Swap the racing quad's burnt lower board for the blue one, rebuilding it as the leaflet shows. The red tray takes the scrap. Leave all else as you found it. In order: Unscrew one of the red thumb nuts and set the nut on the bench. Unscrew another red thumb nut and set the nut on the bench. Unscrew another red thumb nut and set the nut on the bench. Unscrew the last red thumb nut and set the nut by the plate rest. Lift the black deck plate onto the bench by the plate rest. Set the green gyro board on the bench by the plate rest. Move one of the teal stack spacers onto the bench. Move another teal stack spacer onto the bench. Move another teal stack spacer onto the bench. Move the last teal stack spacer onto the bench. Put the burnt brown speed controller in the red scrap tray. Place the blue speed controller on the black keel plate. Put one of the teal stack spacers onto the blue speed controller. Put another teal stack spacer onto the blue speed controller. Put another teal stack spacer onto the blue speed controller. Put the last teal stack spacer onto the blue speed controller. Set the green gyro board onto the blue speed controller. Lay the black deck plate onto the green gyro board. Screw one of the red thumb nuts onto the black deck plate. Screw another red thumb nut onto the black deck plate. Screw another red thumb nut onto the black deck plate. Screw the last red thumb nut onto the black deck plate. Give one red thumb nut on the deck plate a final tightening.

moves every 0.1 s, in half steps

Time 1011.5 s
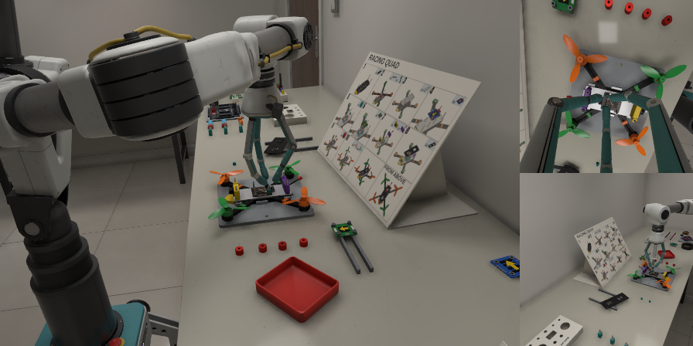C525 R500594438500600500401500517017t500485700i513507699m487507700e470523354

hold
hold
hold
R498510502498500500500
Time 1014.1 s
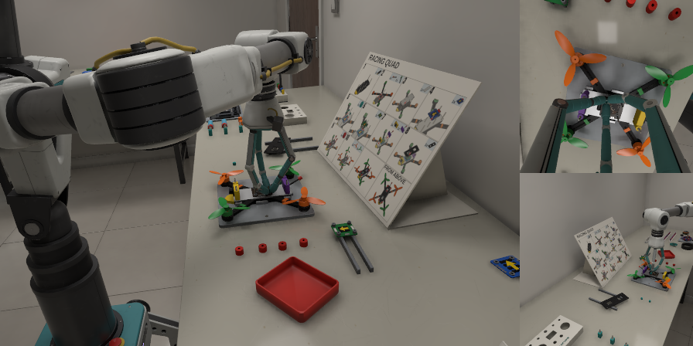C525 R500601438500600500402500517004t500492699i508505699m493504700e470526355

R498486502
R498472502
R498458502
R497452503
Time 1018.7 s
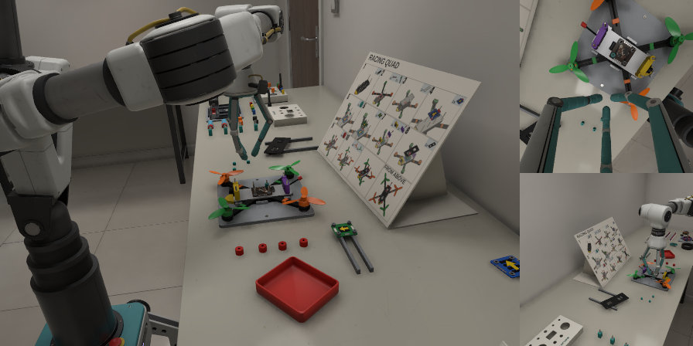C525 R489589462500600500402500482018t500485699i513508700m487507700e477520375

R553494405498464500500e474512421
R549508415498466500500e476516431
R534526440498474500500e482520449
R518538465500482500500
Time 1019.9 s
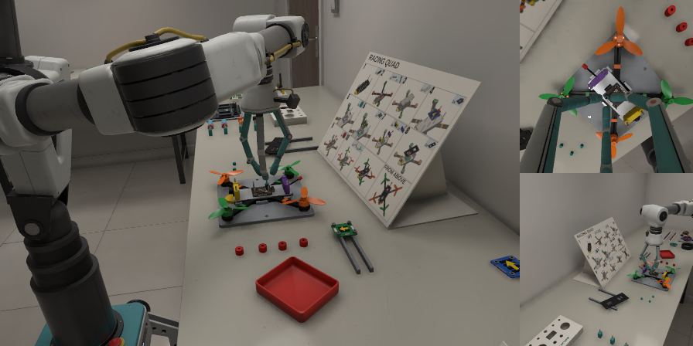C525 R499595445500600500409500460018t500485699i513508700m487507700e473525361

R498534502
R498530502
R498518502
hold
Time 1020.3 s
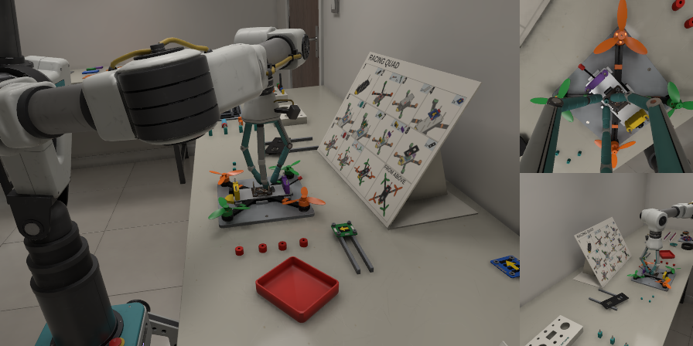C525 R499600445500600499409500460018t500485699i513508700m487507700e474527361

hold
hold
Rt500503500i497499500m503498500
Rt500505500i495498500m505497500
Rt500505500i496497500m505497500
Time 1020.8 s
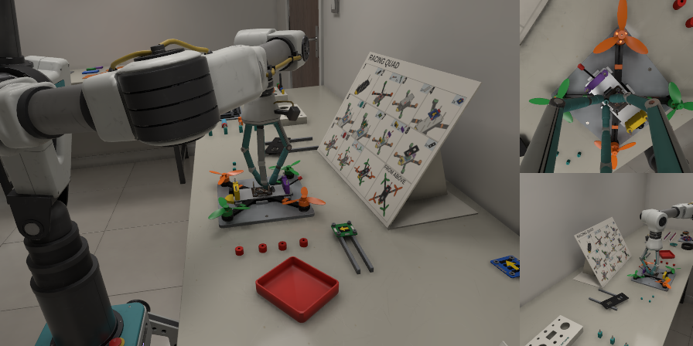C525 R499601445500600500409500460011t500489699i510506700m488506700e474527361

Rt500505500i496497500m501500499
Rt500505500i496497500m500501499
Rt500501500i495497500
Rt500503498i496498498m507497498
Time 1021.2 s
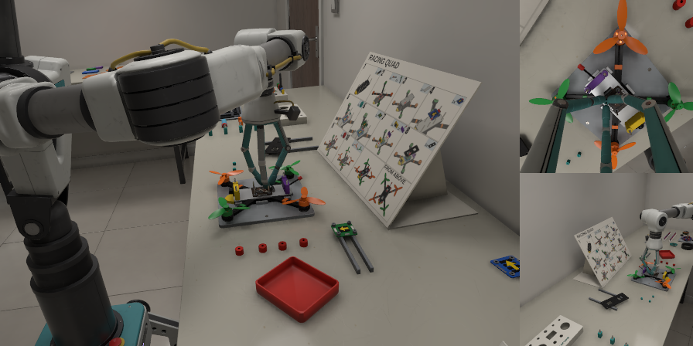C525 R499600445500600499408500460007t500491700i507504700m489506700e474527361

Rt500506497i493495496m511494497
Ri495497497m508496498
Rt500504499i496497498m505497498
hold
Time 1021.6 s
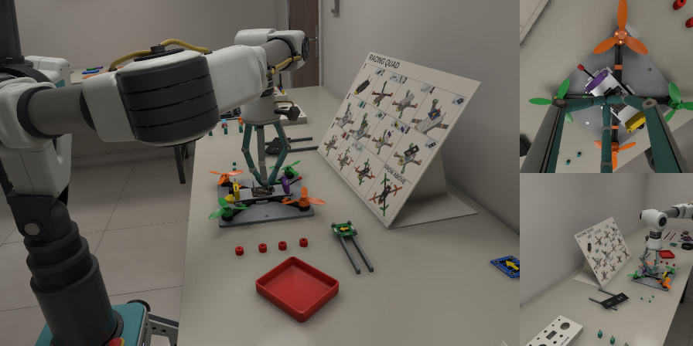C525 R499601445500600500409500460005t500492699i507504699m492505699e474528361

hold
R498486502m505496498
R498472502
R499458504m505495498
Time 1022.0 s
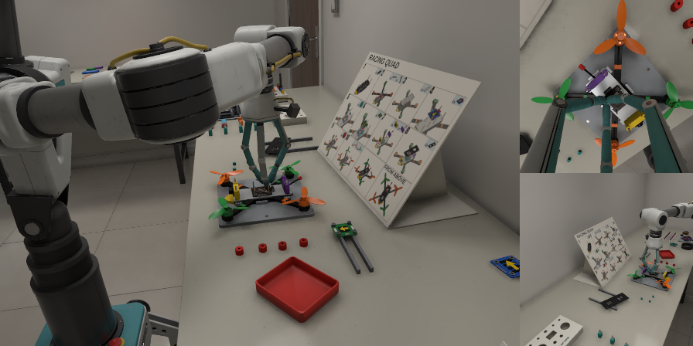C525 R499598445500600500409500460005t500492699i507504699m491505699e474527361

R497452505i495497498
R493446523t500505498
R484446546
R475462576
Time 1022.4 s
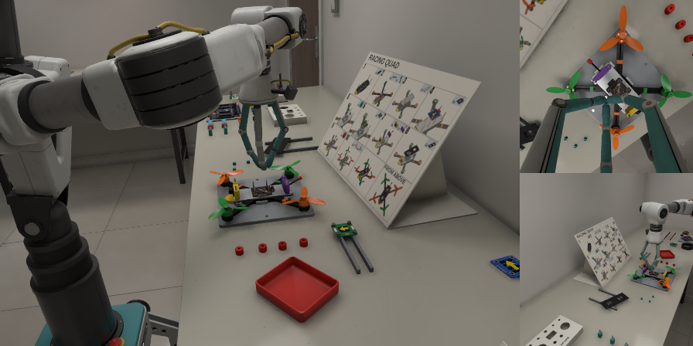C525 R498590450500600500409500460004t500492699i507504699m491505699e474523364

R468486601e526482579
R465504615
R464512619
R464518619
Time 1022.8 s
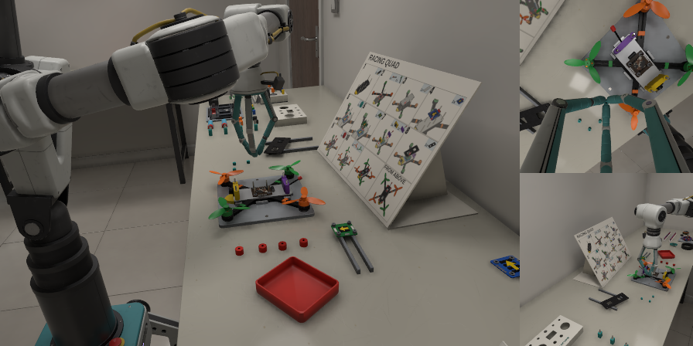C525 R492590469500600499409500460004t500492699i507504699m491505699e479520380

R463526613
R470546592
R477564567
R488568538
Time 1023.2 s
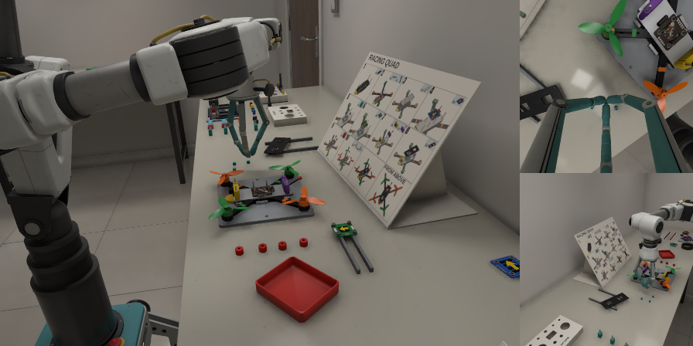C525 R488599484500600499408499460004t500492699i507504699m491505699e482523395

R495562515t500504499i496496499
R497544505
R498528500
R498514502
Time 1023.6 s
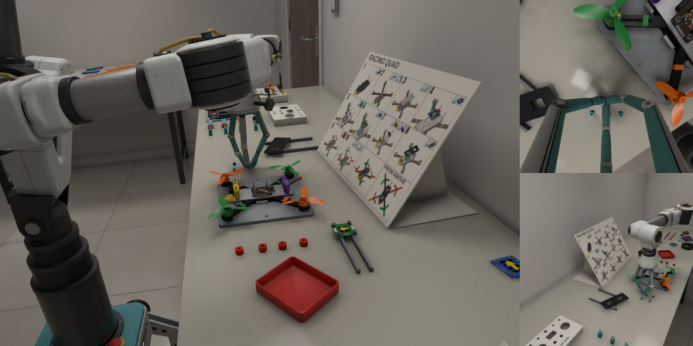C525 R488606485500600499409500460005t500492699i507503700m491505699e482528397

hold
Rt500505498i495496497m506495497
hold
hold
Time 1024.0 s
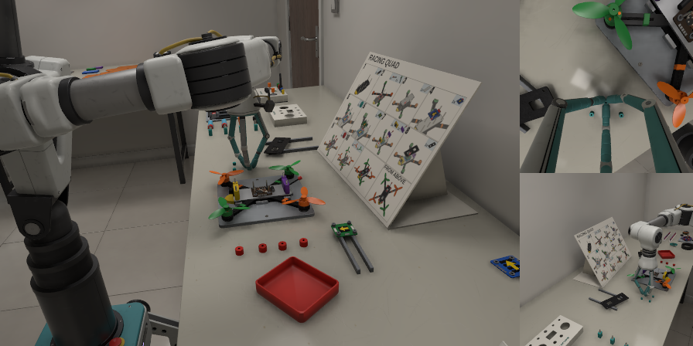C525 R487607485500600500409500460004t500492699i507503699m492504699e483528397

Rt500503499i498498499m503497499
Rt500501500i500500501m500500501
Rt500499500i501501500m499501500
Rt500498500i501501500m498501500
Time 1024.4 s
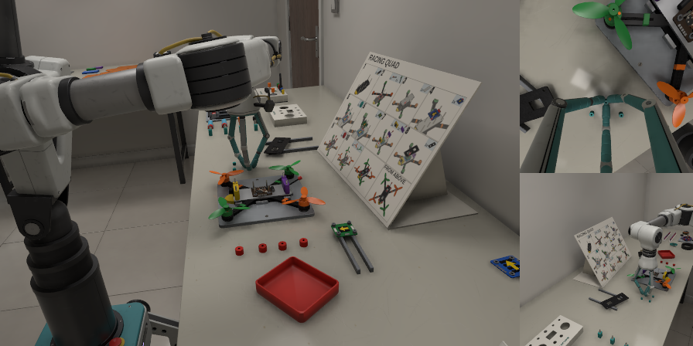C525 R487607485500600500409500460007t500490699i508504699m490505700e483528397

Rt500498500i502501500m498501500
Rt500497500i503501500m497501500
Rt500497500i503502500m496502500
Ri503502500
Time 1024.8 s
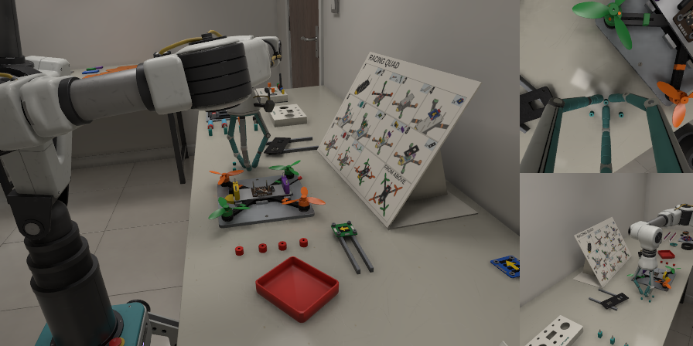C525 R487607485500600500409500460014t500487699i511505699m487507699e483528397

hold
hold
R498486502
R498462502
R498452502t500499500i501501500m501500500
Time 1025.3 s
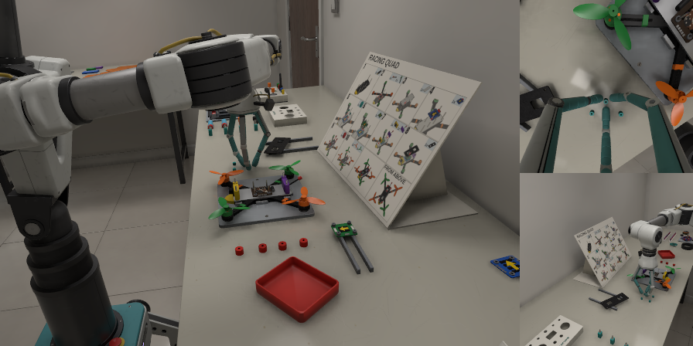C525 R487605485500600499409500460016t500486699i512506699m486507699e482528397

R498464502
hold
hold
hold
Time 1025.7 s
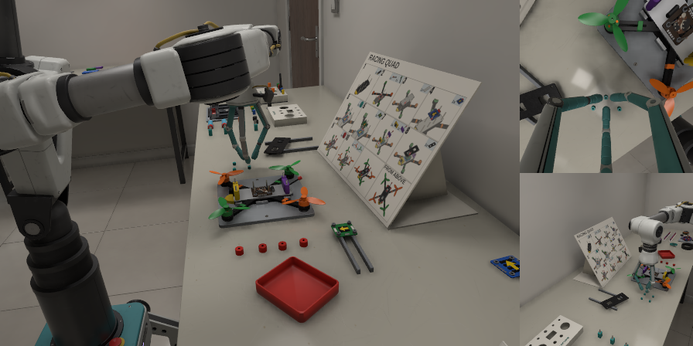C525 R487601485500600500409500460017t500485699i513507699m487507699e482525396

R499472494500490500500t500494500i505504500m495503500
R502450482500478500500t500488500i510506500m490506500
R509440451500454502500t500484500i513508500m486508500
R514450419498430502500t500485500i513508500m487508500
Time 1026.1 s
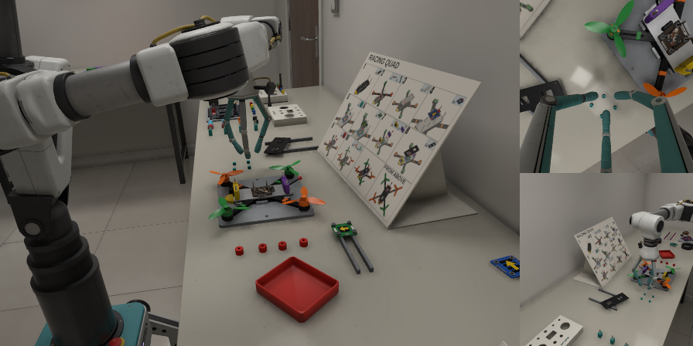C525 R488595482500600500414500449040t500473699i523513700m477513699e481523393

R519464394497414503500t500491500
R522474382495406503500e480500395
R522480380495404503500
R520482380496404501500
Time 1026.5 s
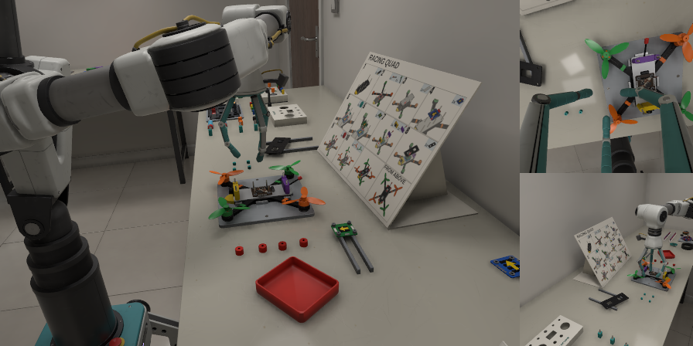C525 R492589462499600498451498413059t500464699i531518700m469518699e478522376

R519492383496406501500
R518504391494412501500
R513524421494430501500
R508536453496452501500
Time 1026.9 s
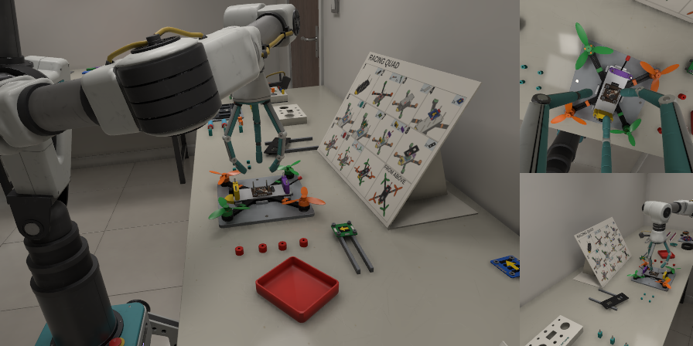C525 R495590443500600496500496400059t500464699i531518700m469518699e473525361

R502532482498474500500
R499518496
hold
hold
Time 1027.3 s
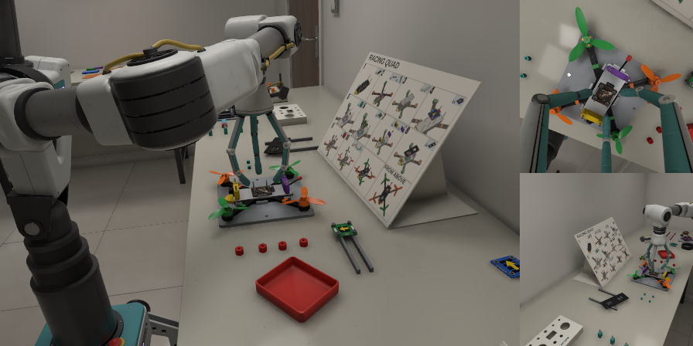C525 R496594441501600495512495401059t500464699i531518700m469518699e473528359

hold
R498514502
R498528502500498500500
R498538502
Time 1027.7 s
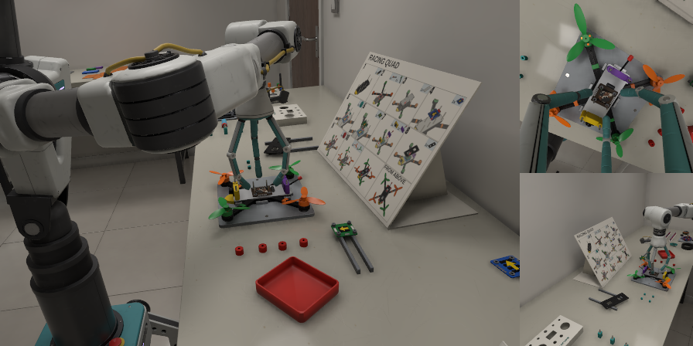C525 R496597441501600495512495401059t500464699i531518700m469518699e473529359

R498534502
R498524502
R498510502
hold
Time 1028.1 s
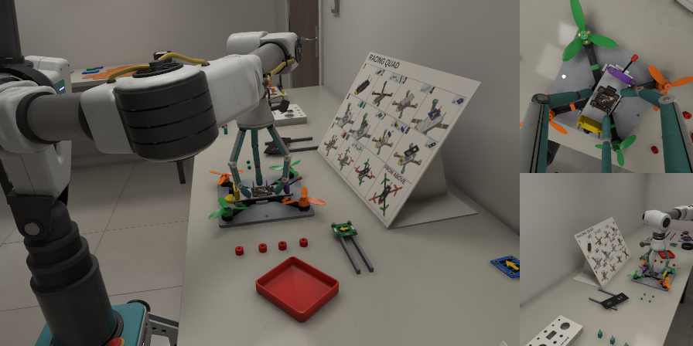C525 R496602440501600495513495401059t500464699i531518700m469518699e473531358

hold
Rt500503500i498498500m502499500
Rt500505500i496497500m504498500
Rt500505500i496497500
Rt500505500i495498500m504497500
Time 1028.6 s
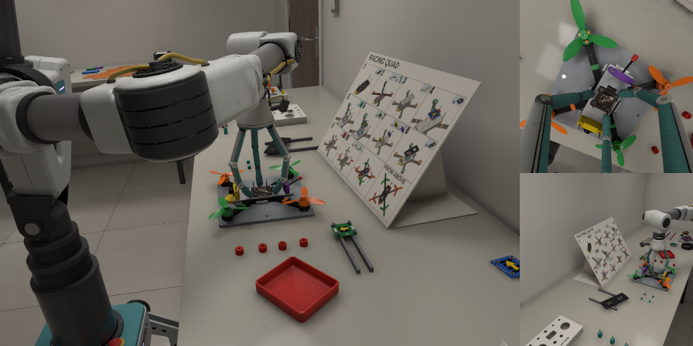C525 R496602441501600495513495401050t500469699i527515700m473516699e473531358

Rt500505500i495498500m504497500
Rt500501500i495498500m504497500
Rt500499500i499500500m500501500
Rt500505498i494497498m506497498
Rt500509498i491495497m509495497
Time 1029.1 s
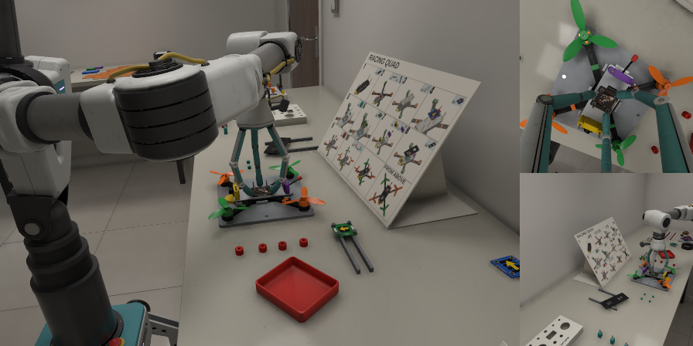C525 R496601441501600495513495401043t500472699i523513699m475514699e473531358

hold
Rt500507499i490495498m510495498
R498500502t500505499i489495497m511495498
Rt500506499i487494497m513495497
Rt500507498i486493496m514494496
Rt500508498i485493496m515493496
R498496502t500509498i484492495m516493496
R498488502
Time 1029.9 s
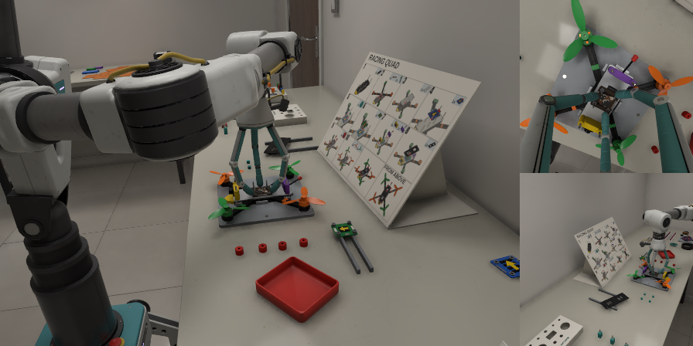C525 R496601441501600495513495401038t500477698i523512699m476512699e473531358

R498478502
R498470502e497482497
R498468502
R498470502
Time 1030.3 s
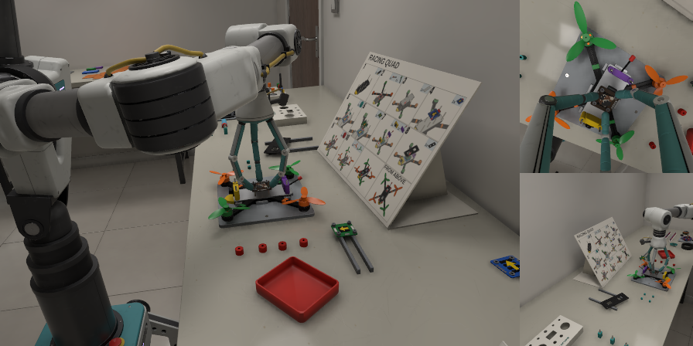C525 R496597441501600495513495401038t500477698i523512699m476512699e473528359

R498476502
hold
R498492502
hold
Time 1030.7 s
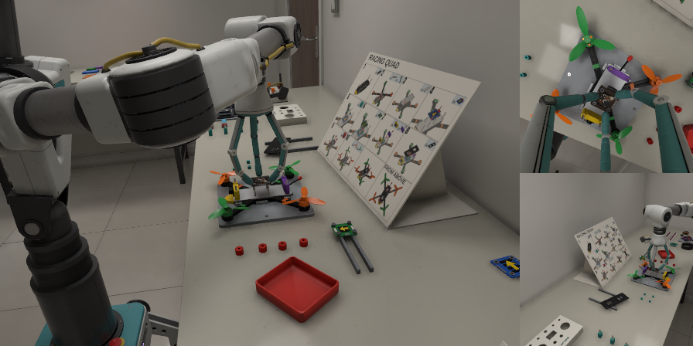C525 R496595441501600495513495401038t500477698i523512699m476512699e473527359

hold
R498482500
R499468496498502500500
R503458476500510500500
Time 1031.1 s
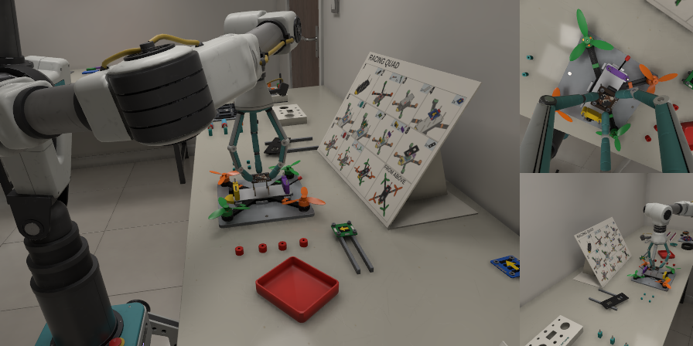C525 R496592440501600495512495401038t500477698i523512699m476512699e472526359

R507462450500518500500
R511474421500528500500
R514488401500536500500
R514500388498540500500
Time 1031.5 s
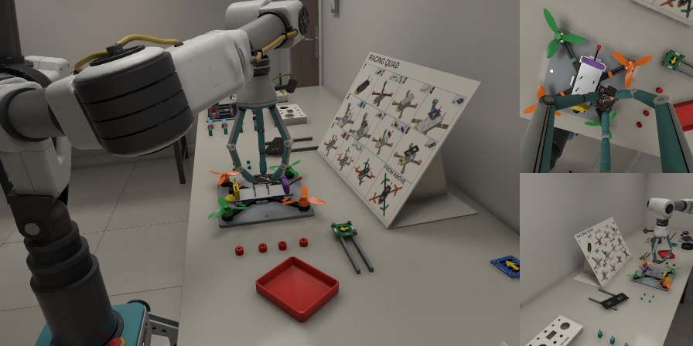C525 R498588426500600495495495400038t500477698i523512699m476512699e467525350

R515504383498540500500
R515506383498540500500e439512421
R517506383500540500500e438512427
R517506383500540500500e439514433
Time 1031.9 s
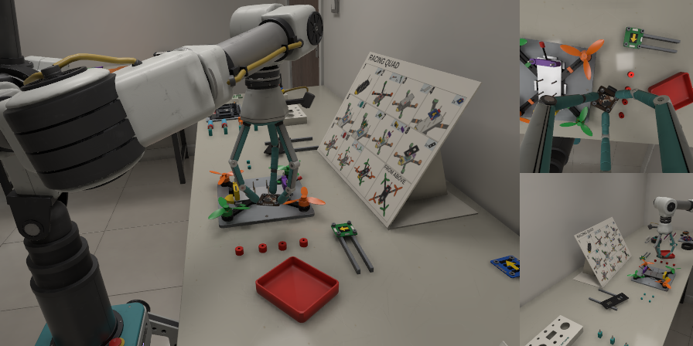C525 R501589406499600495472495404038t500477698i523512699m476512699e457527336

R517506383498540500500e438514437
R515506383498540500500e437514441
R517504383498540500500
R517504383498542500500
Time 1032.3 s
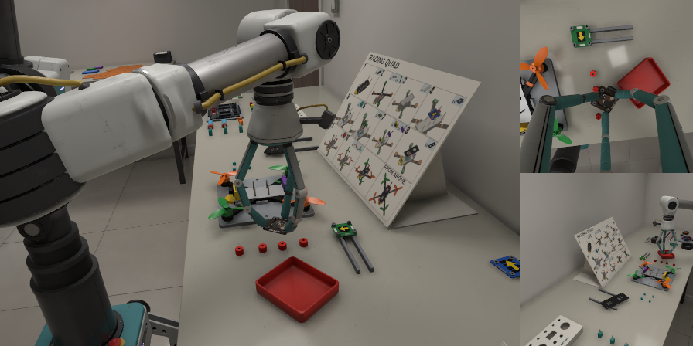C525 R505591386497600495450495414038t500477698i523512699m476512699e447530326

R517506385498540500500
R516512391498538500500
R513520405500534500500
R507530430500526500500
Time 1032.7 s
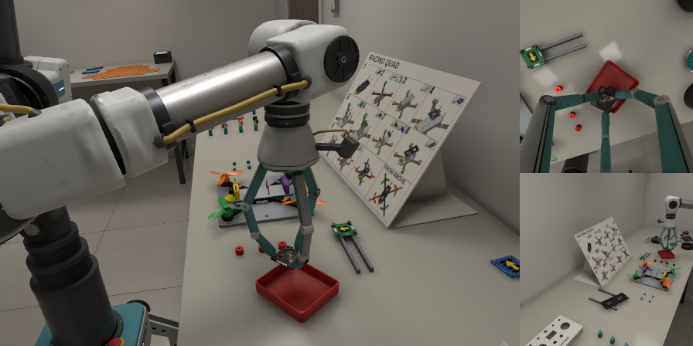C525 R507593367496600496432494427038t500477698i523512699m476512699e439532320

R503538458500518500500
R500528480
hold
R500502502
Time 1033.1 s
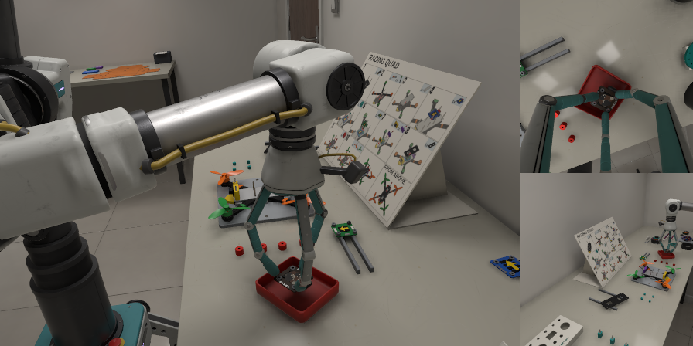C525 R508598363496600496428494431038t500477698i523512699m476512699e436534318

hold
hold
hold
R495512503500502498500
R495524503
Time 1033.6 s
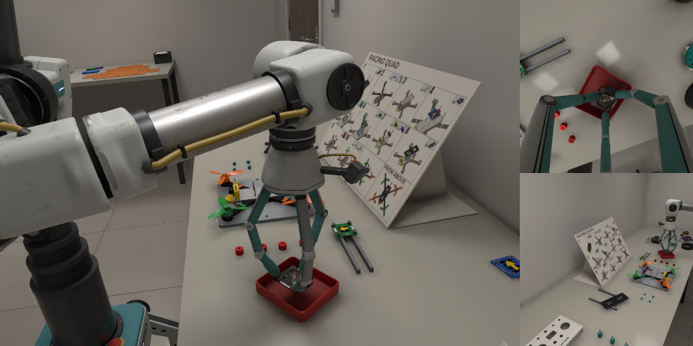C525 R508599363496600496428495431038t500477698i523512699m476512699e436535318

R496530501
R498524502
R498518502
R498514502
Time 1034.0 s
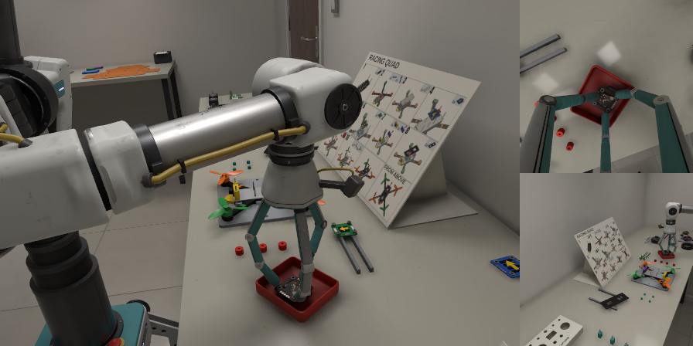C525 R508604363496600496427495432038t500477698i523512699m476512699e435536318

hold
hold
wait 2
Rt500504499i489495497m511496497
Rt500495500i499501499m502501499
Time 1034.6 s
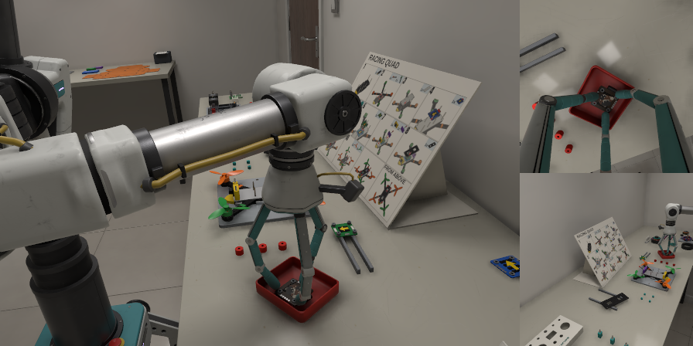C525 R508605363497600496427495432038t500477698i523512699m476512699e435536317

Rt500489501i505505500m495505500
Rt500488502i507506501m494506501
Rm494505501
Rt500498500i503502500m498501500
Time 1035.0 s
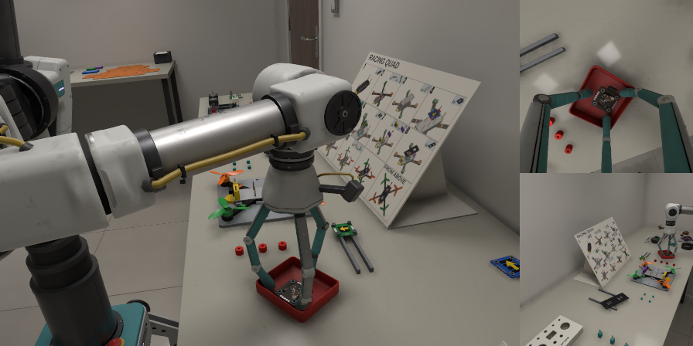C525 R508605363497600496427495432057t500465700i530518700m470517699e435536317

hold
hold
Ri499500500
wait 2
R503470503498490502500t500505500i496497500m504497500e509486506
R516446503495476503500t500511500i492495500m509495500
R552440507493450505500t500512500i490494500m510494500
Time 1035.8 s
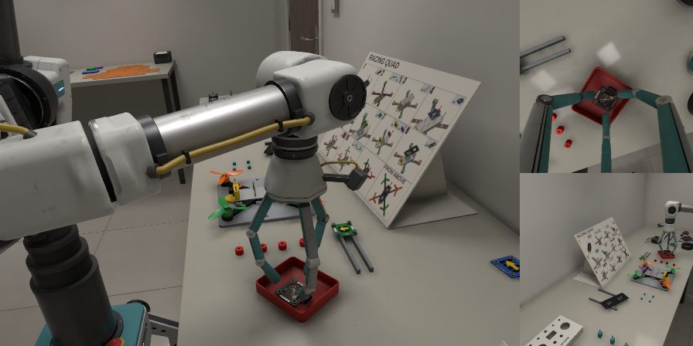C525 R509600363496600495433493426041t500474699i524514699m477513699e437535318

R586454511488426508500t500511500i490494500m510495500
R614474513484408509500t500511500i490494500m510494500
R624486515480402506500t500502500i499499500m501500500
R626492513479400504500t500505499i494496498m506497498
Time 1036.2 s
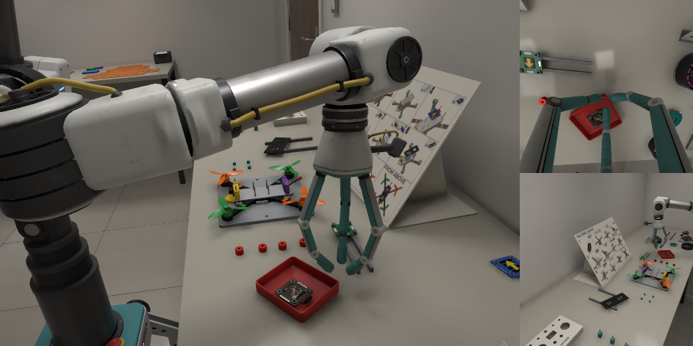C525 R528596364496599484479484404022t500483699i515509699m485509699e451531330

R624496513478398499500t500502500i498499500m502499500e571482577
R625498511478398497500t500504501i497498501
R625496511479398493500t500502501i498499501m502499501
R623496508480398489500t500503499i496498499m504497499
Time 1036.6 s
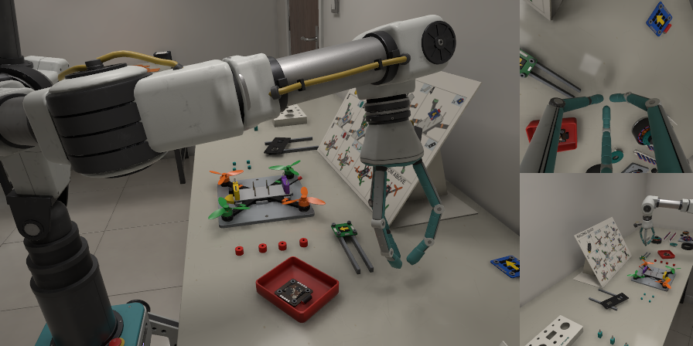C525 R551596365510596474536473411013t500488700i511506699m489507699e463528343

R623498508482398488500t500509497i489494496m511493496
R622498506483398486500t500502500i499499500m500499500
R622498504485398482500t500497501i503502502m497502502
R618498503488400481500
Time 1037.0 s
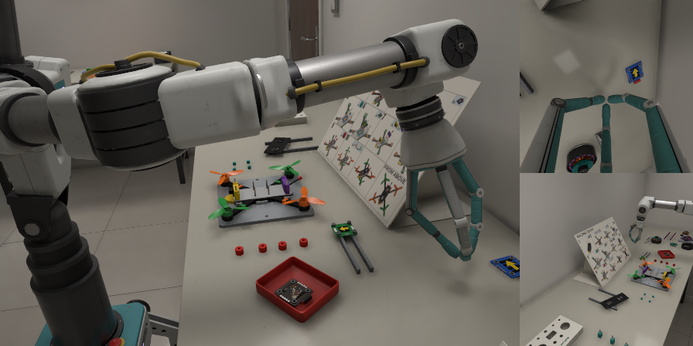C525 R574596367532592479577462449009t500489699i509505699m491505699e467529348

R613500500492406482500
R595506498493424484500
R572514499497448487500
R541512501498470491500
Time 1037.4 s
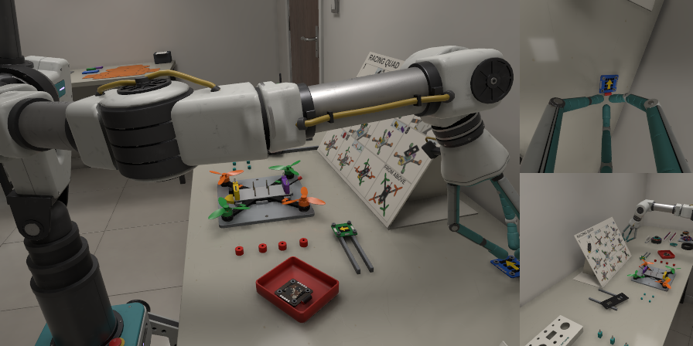C525 R591597367545589492588454485011t500488699i510506700m490506700e470534352

R518506502
hold
hold
hold
hold
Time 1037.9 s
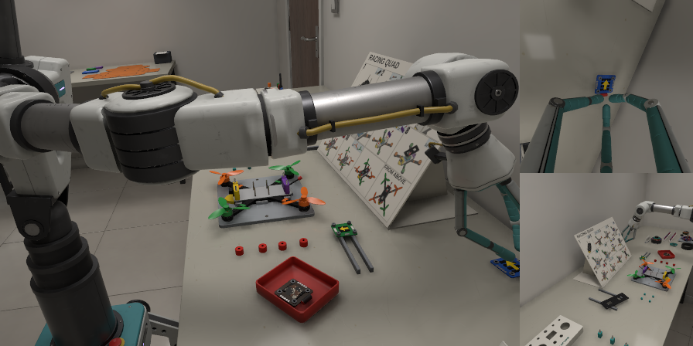C525 R593598367547588494587453489011t500488699i510506700m490506700e471535353

hold
hold
R495494503
hold
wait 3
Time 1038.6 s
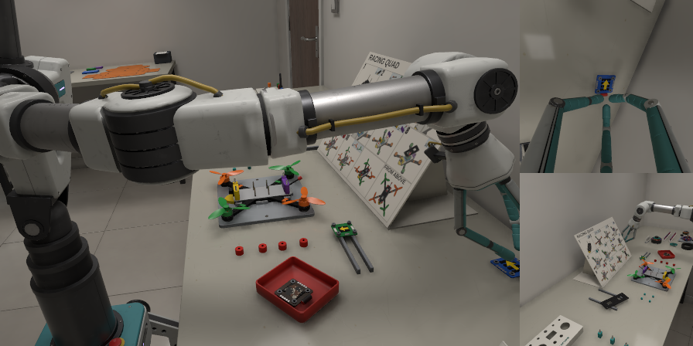C525 R593598367547588494587453489011t500488699i510506700m490506700e470535353

R509506516
R518514531
R519526533
R513526523
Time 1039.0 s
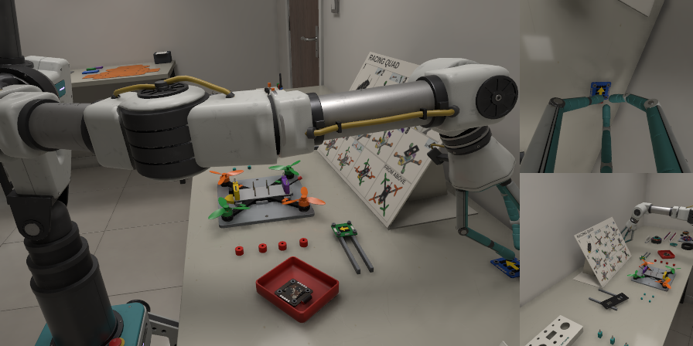C525 R596601371547588494588453489011t500488699i510506700m490506700e473536357

R504518511
R499508506
hold
hold
hold
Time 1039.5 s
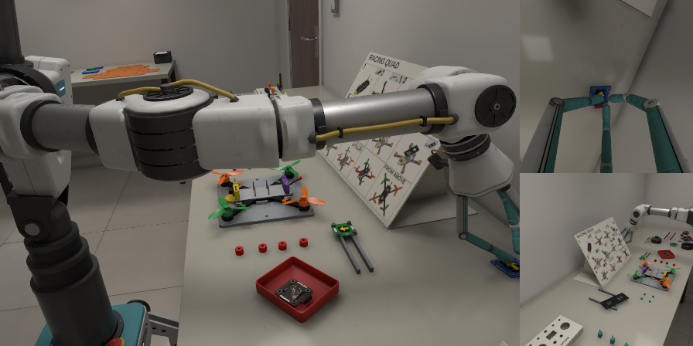C525 R596603372547588494587453489011t500488699i510506700m490506700e474538359

R496498501
R496500501
R496502501
R498504502
R497506503
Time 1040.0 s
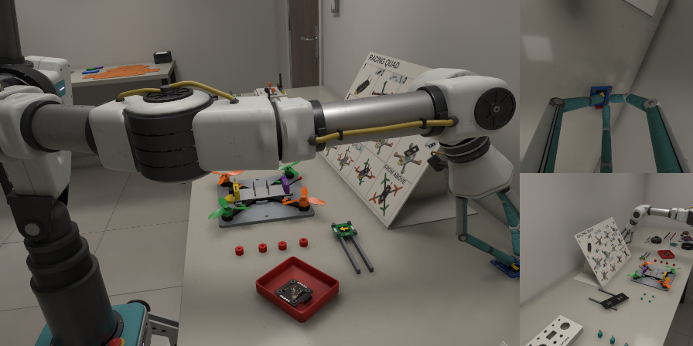C525 R596604372547588494587453489011t500488699i510506700m490506700e474538359

R497508503
R497506503
R496504501
R496496501t500498501
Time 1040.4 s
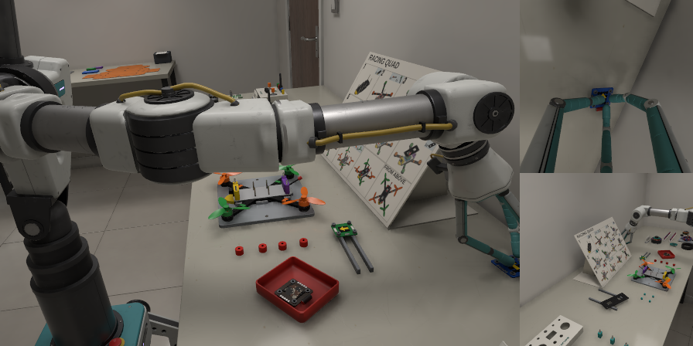C525 R596605372547588494587453489009t500490698i510506700m490506700e474539359

R496494501
Rt500496502
hold
hold
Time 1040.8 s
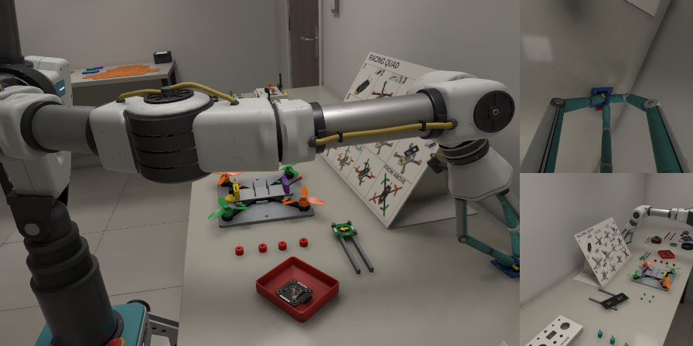C525 R596605372547588494587453489010t500489699i510506700m490506700e474539359

Rt500497501
hold
R487498501
R471498504t500497501
R452498504
